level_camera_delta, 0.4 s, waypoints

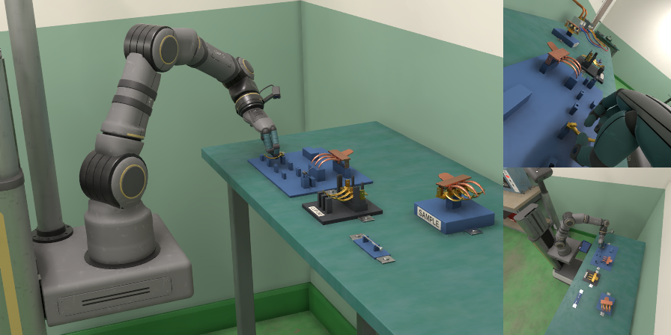R 19 574 1746, 21 97 -12, 22 -16 -96, 4, tips 15 27 91, 15 52 92, 5 37 62. Base. Camera 1399, -2 32 95, 100 5 0

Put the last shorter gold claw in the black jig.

R501510500500499500501t500500500i500500500m500500500 B500500500
